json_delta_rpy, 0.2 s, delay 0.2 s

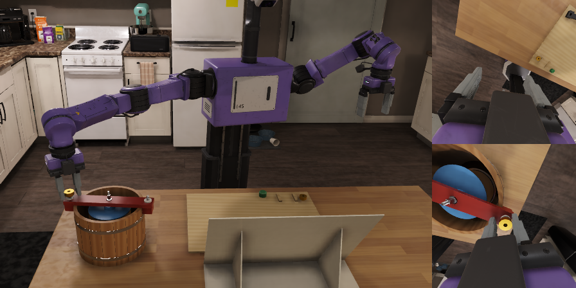R 460 -694 1061, 2 2 -100, 21 -98 -2, 35. L 480 326 1219, 0 0 -100, 0 -100 0, 94. Base. Camera 1562 -665 1695, -85 32 -41, 34 94 3

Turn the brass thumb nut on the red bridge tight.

{"right": {"position": {"x": -2.4, "y": 0.7, "z": -0.3}, "rotation": {"roll": -0.3, "pitch": -0.1, "yaw": 24.2}}}
